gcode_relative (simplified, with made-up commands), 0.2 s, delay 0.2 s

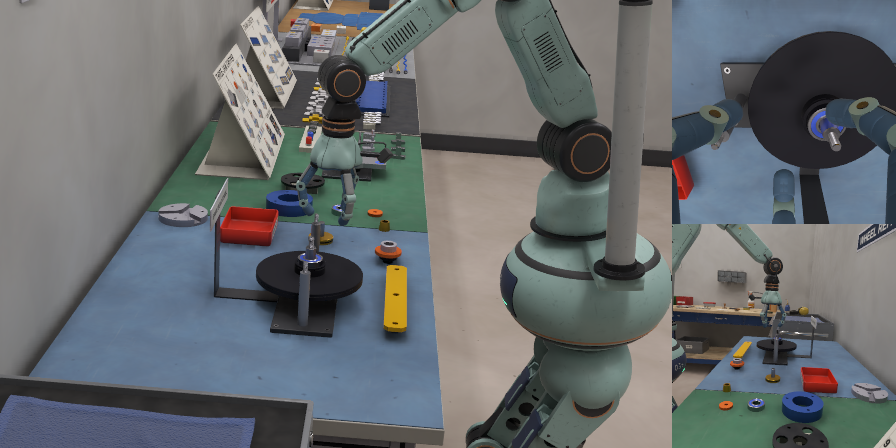R 440 138 1025, 0 0 -100, 49 87 0, 68, tips 0 -42 146, 36 21 146, -37 21 146. Base. Camera 353 1841 1648, 4 -93 -36, -100 -7 6

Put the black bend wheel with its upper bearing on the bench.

G91 G1 X9.8 Y13.9 Z-17.8 A0.0 B0.0 C0.0 S68.9
